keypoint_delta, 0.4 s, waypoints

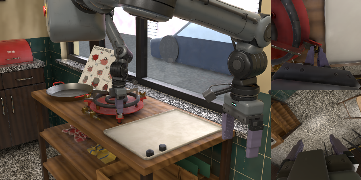R 260 367 717, 0 100 0, 30 0 -95, 94. L -84 559 1458, -1 100 0, 34 0 -94, 16. Base. Camera 1484, 0 30 95, 100 1 0

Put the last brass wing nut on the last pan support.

R500500500 L498501500496500483506500517 B500500500
